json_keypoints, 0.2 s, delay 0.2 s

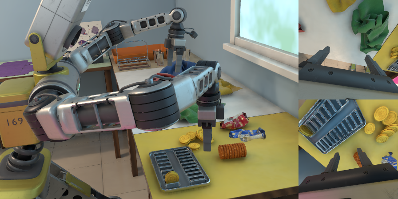R 467 -174 74, 0 0 -100, 38 93 0, 55. L 490 309 181, -14 0 -99, 4 -100 0, 110. Base. Camera 194 -941 514, 13 93 -35, 98 -17 -7
{"right": {"points": [466.8, -174.6, 193.7, 452.3, -209.4, 73.7, 480.8, -139.6, 73.7]}, "left": {"points": [506.9, 309.3, 299.4, 492.7, 243.9, 180.5, 487.7, 373.8, 180.8]}, "base": [0.0, 0.0, 0.000]}

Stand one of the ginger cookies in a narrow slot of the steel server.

{"right": {"points": [500.0, -158.8, 190.3, 497.3, -196.2, 70.3, 503.9, -121.1, 70.4]}, "left": {"points": [507.0, 309.5, 299.3, 492.7, 244.0, 180.4, 487.7, 373.9, 180.6]}}
